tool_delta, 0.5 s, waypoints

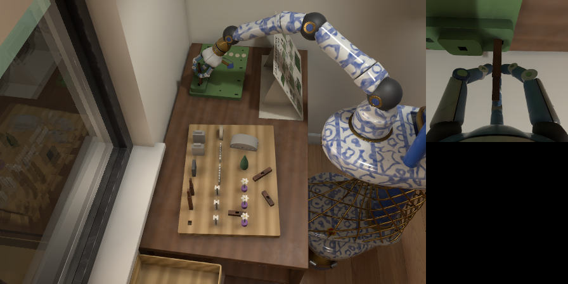R -102 1170 1290, -57 82 10, -53 -27 -81, 15, tips 0 -16 146, 13 8 147, -13 8 147. Base. Camera 1299, -3 79 61, 100 4 0

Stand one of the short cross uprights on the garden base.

R497507505501498500485t500506498i495493497m500500500 B500500500
